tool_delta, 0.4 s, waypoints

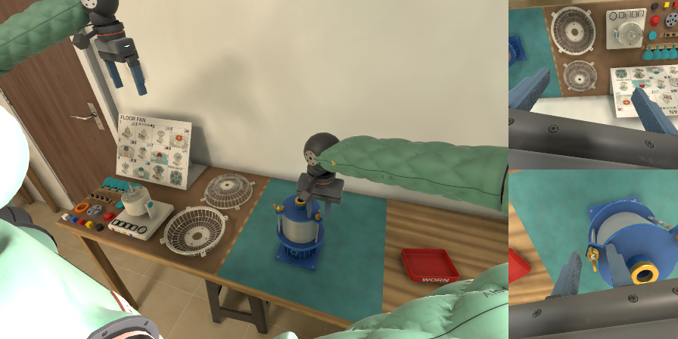R 131 571 548, 0 100 0, -93 0 38, 34. L -359 237 739, 0 100 0, -78 0 63, 110. Base. Camera 1571, -5 59 81, 100 8 0

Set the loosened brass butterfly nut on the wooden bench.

R500500503500500500472 L500500500 B500500500
